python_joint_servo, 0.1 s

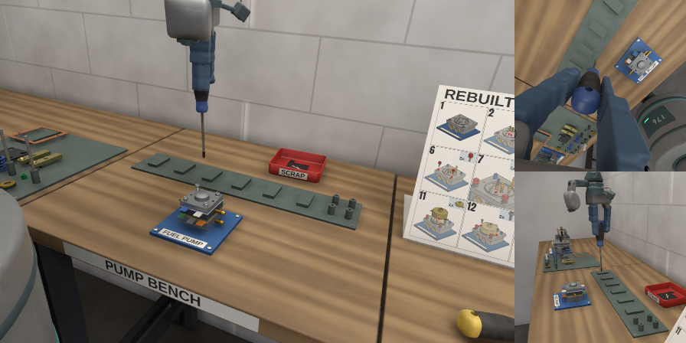R joints 10 22 108 1 49 -118, 529 -86 235, 1 1 -100, -95 -30 -1, 31. Torso joints 291. Base. Camera -51 -417 372, 85 30 -43, 36 -93 7
arm.servo_j([0.176, 0.388, 1.887, 0.012, 0.858, -2.064])
arm.gripper.move(0.031)
torso.move(0.291)
base.move(0.000, 0.000, 0.000)

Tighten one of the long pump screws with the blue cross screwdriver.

arm.servo_j([0.247, 0.288, 2.018, 0.007, 0.839, -2.437])
arm.gripper.move(0.023)
